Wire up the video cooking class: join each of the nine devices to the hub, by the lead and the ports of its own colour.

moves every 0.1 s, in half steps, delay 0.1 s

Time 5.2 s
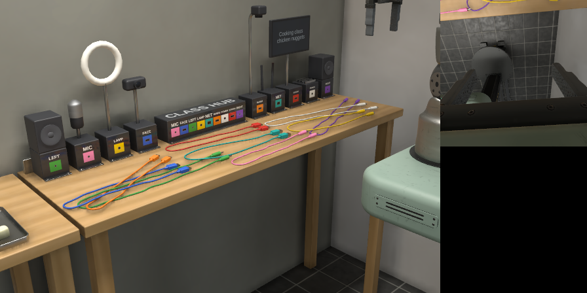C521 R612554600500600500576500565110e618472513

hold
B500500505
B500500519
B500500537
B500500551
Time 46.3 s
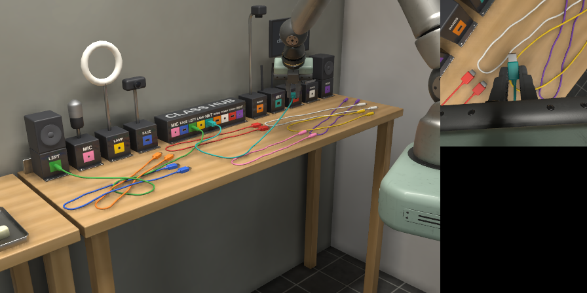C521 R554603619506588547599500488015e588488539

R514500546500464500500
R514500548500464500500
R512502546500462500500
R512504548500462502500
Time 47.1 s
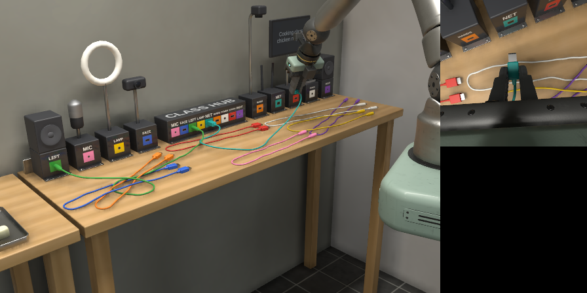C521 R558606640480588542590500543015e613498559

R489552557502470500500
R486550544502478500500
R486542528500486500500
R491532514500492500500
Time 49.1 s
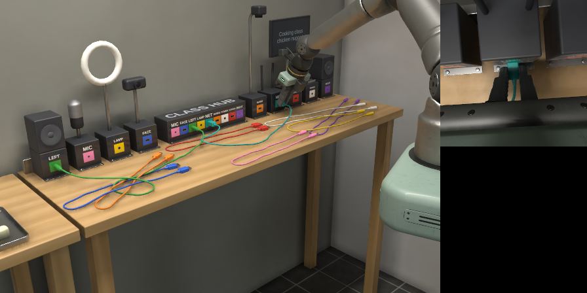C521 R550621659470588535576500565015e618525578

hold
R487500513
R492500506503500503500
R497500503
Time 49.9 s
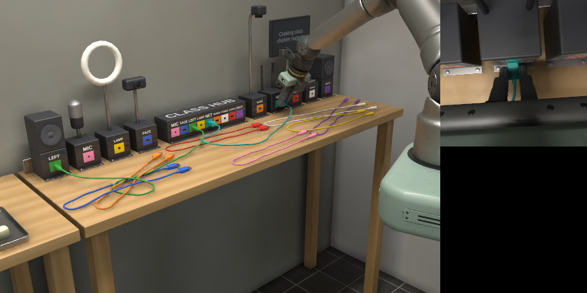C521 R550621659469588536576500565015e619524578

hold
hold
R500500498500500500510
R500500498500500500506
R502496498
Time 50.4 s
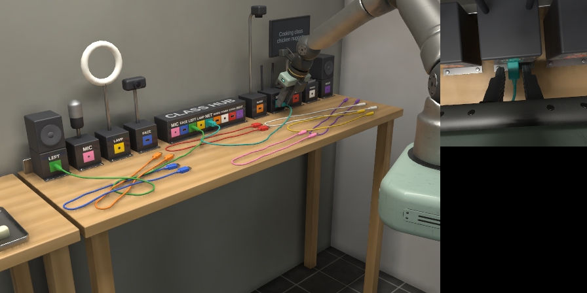C521 R550621659469588536576500565025e618524578

R508480492
R510464482500502500500
R501464476498514500500
R490474473498528500503e463452473
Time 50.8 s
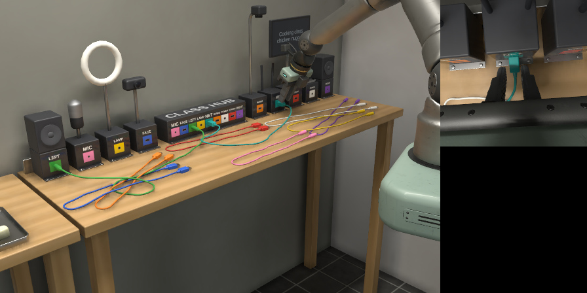C521 R552615656471588537579500561021e618517574

R481480473498536502500e445454469
R481484475498538502504
R479490475498536500500
R479492473498536500500
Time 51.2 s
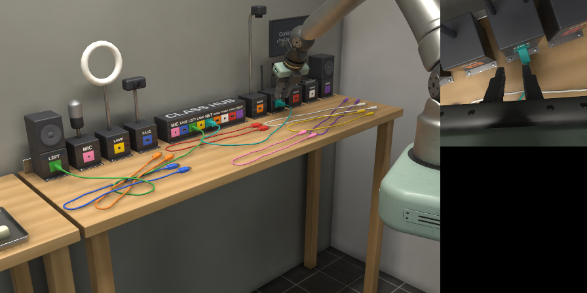C521 R548612651480588542591502541025e609510569

R481496473498536500500
R479498475498536502500
R479500475498538502500
R479502473498538500500
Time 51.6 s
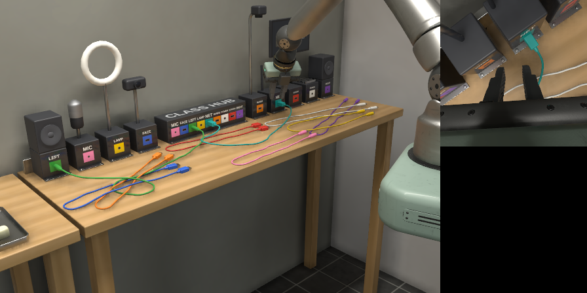C521 R543611645491589545599503514025e595505562

R478500472500536500500
R479500473500536502500e459500483
R481500473498536502500
R479500475498536502500
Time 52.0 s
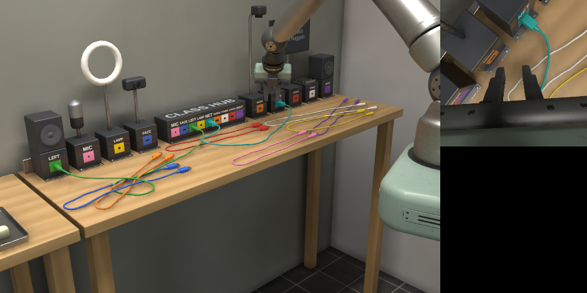C521 R539611639503590544599504486025e584505556

R477500474500538502500
R479500473500538502500
R481500473498536502500
R479502473498536502500
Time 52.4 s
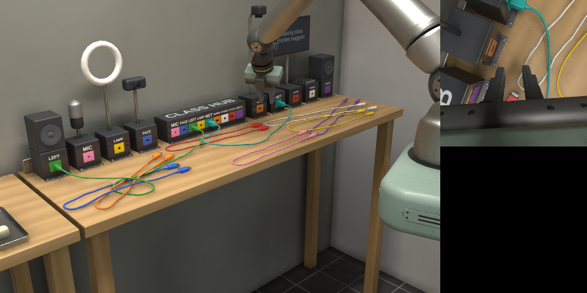C521 R534611633514590541591505459025e576506553

R479504475500536502500
R478508472500536502500
R479514475500536502500
R479520475500536502500
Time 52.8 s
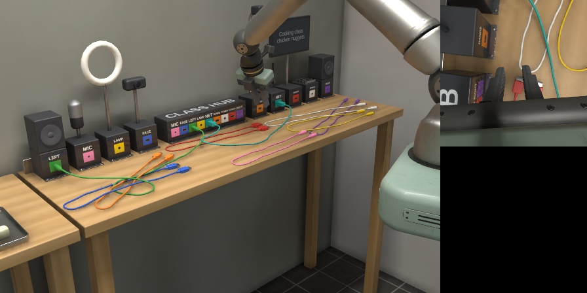C521 R530612627523591535576506435025e569509551

R483524476500534502500
R482524478502532502500
R486518482502524500500
R490510488500516500500e493514505
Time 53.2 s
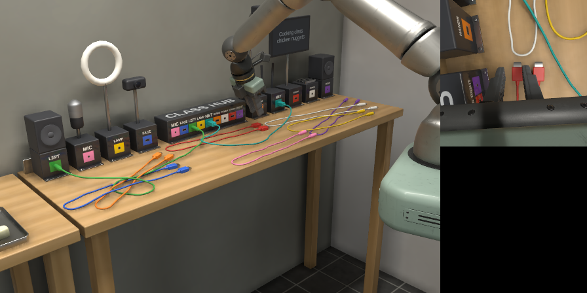C521 R526617622530591529557507418025e562515550

R497506495
hold
hold
hold
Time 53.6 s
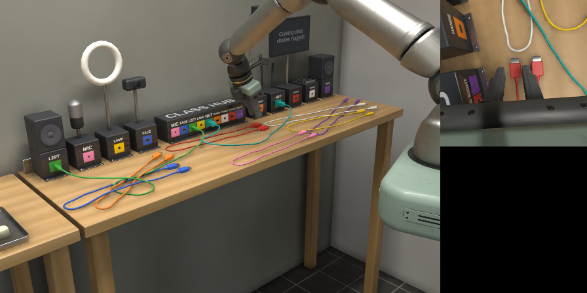C521 R525618621531591527553507415025e561517550

R500520500
R500538500
R500540500
R498530500
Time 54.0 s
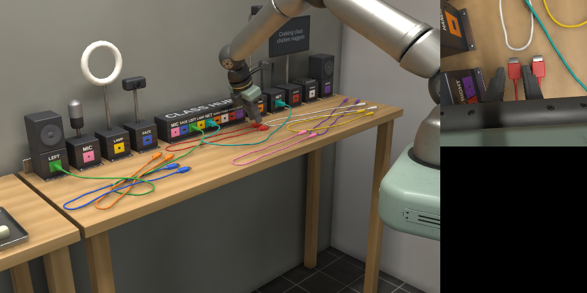C521 R525624621531591527553507416025e560520551

R500518500
R500506500
hold
R500500500500502500475
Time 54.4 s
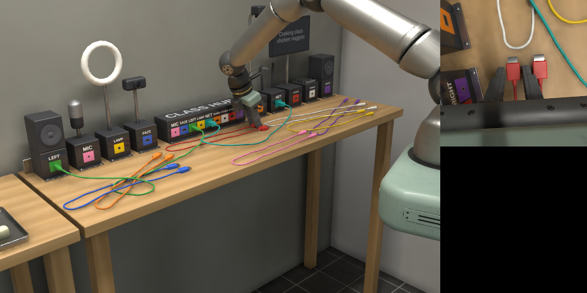C521 R525627621531591527553507416025e559522552

hold
R500500500500500500500
hold
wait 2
R500478500500494500500
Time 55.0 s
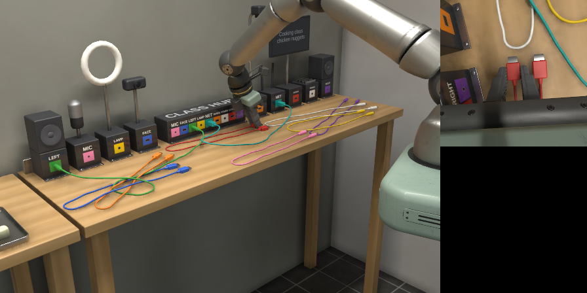C521 R525627621531591527553507415019e559522552

R498456500500486500500
R497452497500478500500
R495462497500470500500
R493468496500464500500
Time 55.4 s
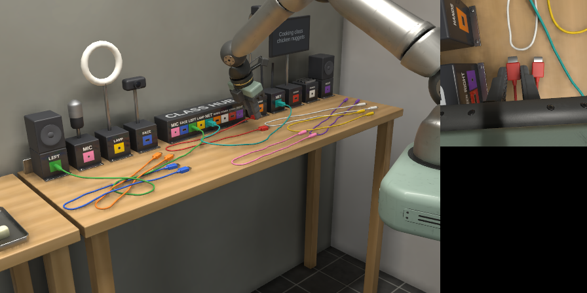C521 R525618620527591531563507423019e561516549

R491472496500462500500
R491480496500464500500
R493484496500464500500
R493490496500464500500e526478502
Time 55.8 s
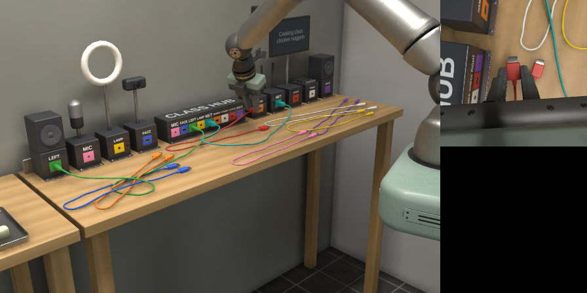C521 R523613619517591538584507447019e567507546

R493496496500464500500e528482504
R496500499498464500500e524484503
R495500497498462500500
R495498497500462502500
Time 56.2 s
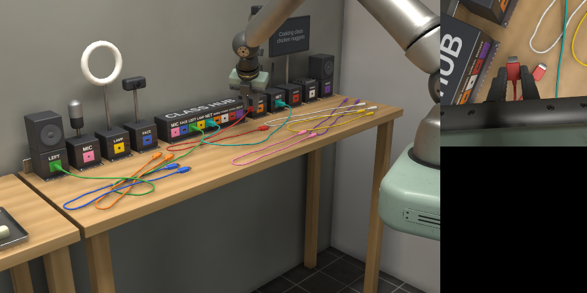C521 R521612619507591541595507469019e571504547

R495500497500464502500
R495500497500464500500
R495500497500464500500
R495500497500464500500
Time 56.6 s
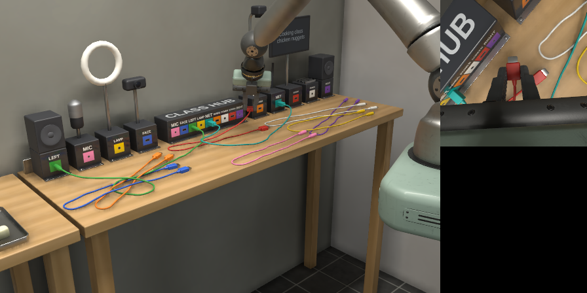C521 R520612618495591541600507496019e576501548

R496502499500464500500
R494502501500462500500
R492502500500462500500
R489506502500464500500
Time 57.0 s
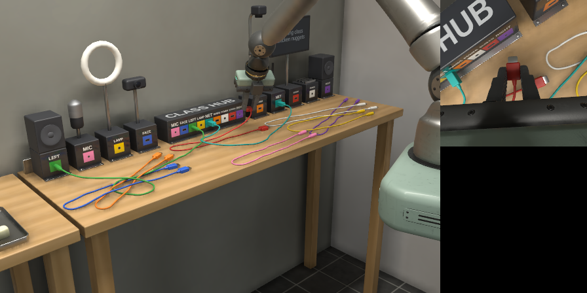C521 R519612618484591538597507525019e582501551

R485506503500464500500e537518535
R485506505500464500500e540524540
R484510507498464502500e536526539
R484518509500468502500e525532536
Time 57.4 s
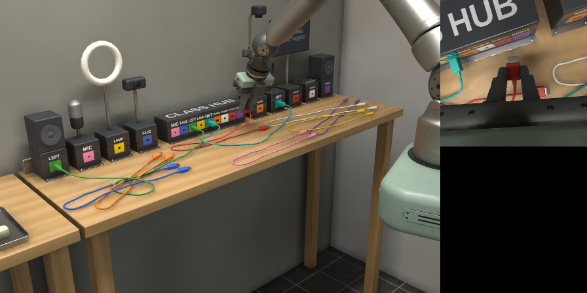C521 R516614618474591532586507550019e589504558

R485526511500474500500
R487528511500484500500
R489526512500492500500
R494516507
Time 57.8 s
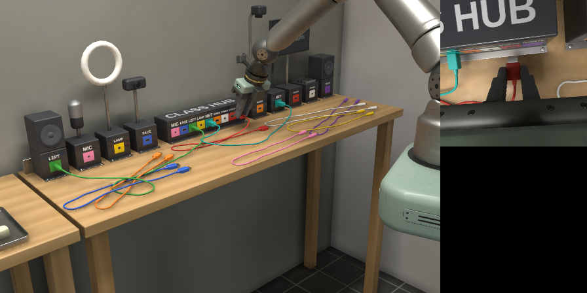C521 R513619621469591527577507564019e593511566

hold
hold
hold
hold
R493500505
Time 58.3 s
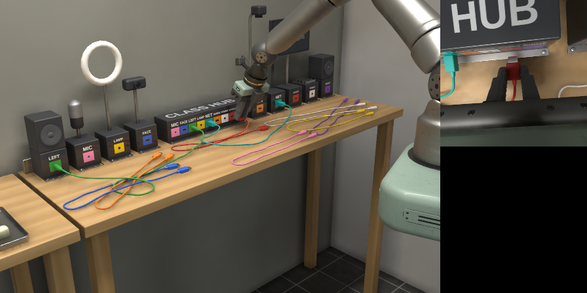C521 R512620621469591527576507564019e592513567

R490500510
R489500512502498500500
R490500510
R489502514
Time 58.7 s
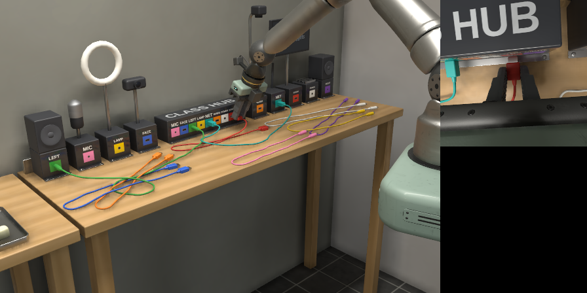C521 R511620623469591527576507565019e591515568

R486502517502500502500
R483502521
R480502526503502503500
R483502521
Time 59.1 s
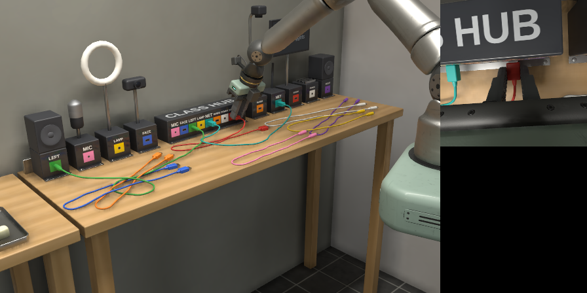C521 R509620625469591527576507565019e591517569

hold
hold
R489502514
R494500509503500505500
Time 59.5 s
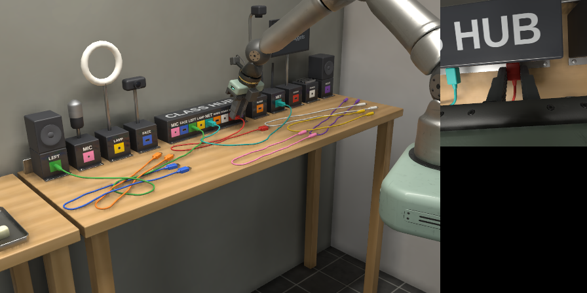C521 R509620625470592527576506565019e590518569

R497500503
R500500500
R500500498
hold
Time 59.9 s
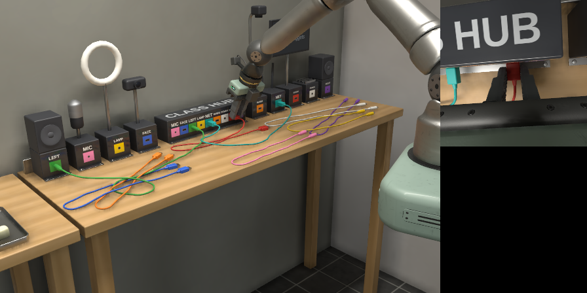C521 R509620625469591527576507565019e590516568

R500500500500500500500
hold
R500500500498500500510
R500500498500500500506
R500500500500500500500
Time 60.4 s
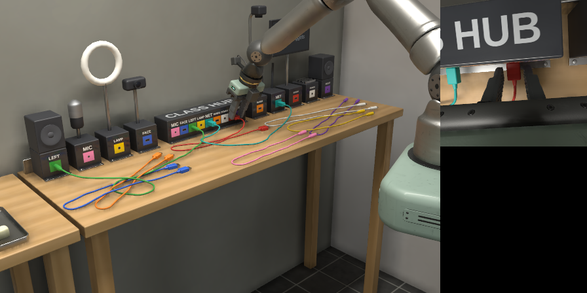C521 R509620625468591527576507565028e591516568

R500500500
R502496500
R508480494
R513464487500504500500
